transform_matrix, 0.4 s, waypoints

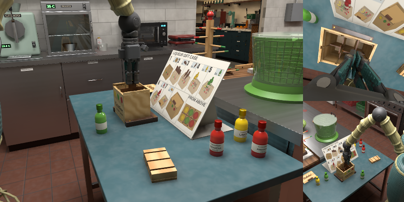R 643 -212 173, 0 1 -100, -53 -85 0, 3. Base. Camera -126 -859 417, 77 55 -32, 57 -82 -2
matrix: 0.850 -0.526 -0.002 0.643 -0.526 -0.850 0.005 -0.212 -0.005 -0.003 -1.000 0.173; gripper: 0.003
base: 0.000 0.000 0.000

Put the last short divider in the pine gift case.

matrix: 0.850 -0.526 -0.001 0.644 -0.526 -0.850 0.005 -0.213 -0.004 -0.004 -1.000 0.130; gripper: 0.000
